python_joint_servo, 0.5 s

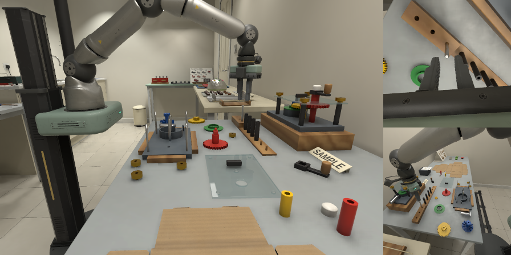R joints 15 50 15 66 -13 66 -45, 689 -79 924, 0 0 -100, 71 -71 0, 22. Torso joints 491. Base. Camera 441 -856 1029, 5 96 -28, 100 -5 -1
arm.servo_j([0.262, 0.866, 0.263, 1.151, -0.219, 1.151, -0.785])
arm.gripper.move(0.022)
torso.move(0.491)
base.move(0.000, 0.000, 0.000)

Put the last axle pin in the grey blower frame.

arm.servo_j([0.261, 0.896, 0.256, 1.183, -0.225, 1.088, -0.781])
